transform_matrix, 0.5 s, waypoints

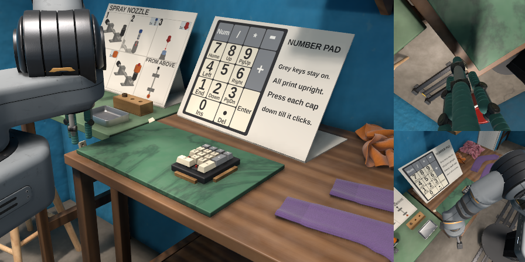R 474 177 813, 0 0 -100, -14 -99 0, 32. Camera -237 -482 1197, 83 41 -37, 44 -90 1
matrix: 0.991 -0.135 0.000 0.474 -0.135 -0.991 -0.001 0.177 0.000 0.001 -1.000 0.813; gripper: 0.032

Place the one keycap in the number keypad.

matrix: 0.991 -0.134 0.002 0.474 -0.134 -0.991 0.001 0.177 0.001 -0.001 -1.000 0.801; gripper: 0.016
